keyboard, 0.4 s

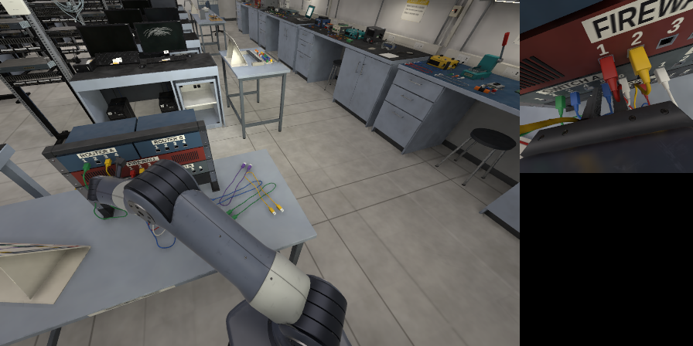R -487 590 515, -23 71 67, 94 0 33, 21. Base. Head -20 45. Camera 753, 0 71 71, 100 0 0

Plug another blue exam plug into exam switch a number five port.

> d5 r13 s14 z5
